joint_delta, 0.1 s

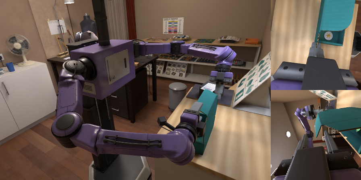R joints 60 48 115 76 3 -76 15, 585 -127 214, 3 100 -1, 6 -1 -100, 49. L joints 88 35 93 68 -40 -87 -38, 626 121 161, 3 -53 -85, -100 3 -5, 2. Torso joints 720. Base. Camera 677 -673 573, -50 75 -44, 85 53 -7

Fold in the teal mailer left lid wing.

R542481497427482373484500 L499500501498501500498498 B500500500
